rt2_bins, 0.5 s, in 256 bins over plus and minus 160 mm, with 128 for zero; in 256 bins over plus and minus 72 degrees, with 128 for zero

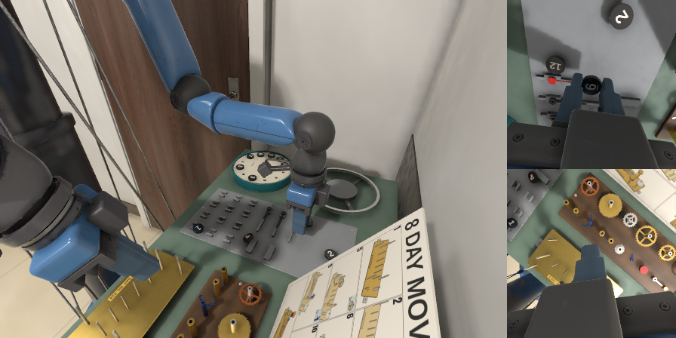R 346 -219 189, 34 31 -89, 67 -74 0, 0. L 523 48 54, 0 0 -100, -19 -98 0, 24. Base. Camera 544 -371 477, -25 79 -56, 96 29 -2

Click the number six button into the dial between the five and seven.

0 128 128 128 128 128 128 255 69 194 142 129 128 76 255 128 128 128
